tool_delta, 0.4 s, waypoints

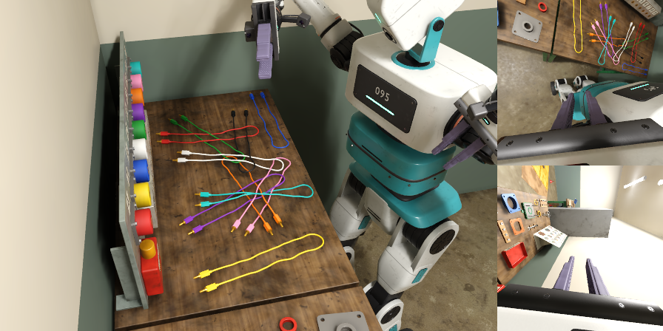R 29 420 788, -6 6 -100, -12 -99 -5, 29. L 420 614 742, -23 91 34, -48 -41 77, 28. Base. Camera 953, 0 65 76, 100 0 0

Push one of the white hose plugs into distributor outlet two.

R481512495488492541500 L500500500501500500501 B499500500
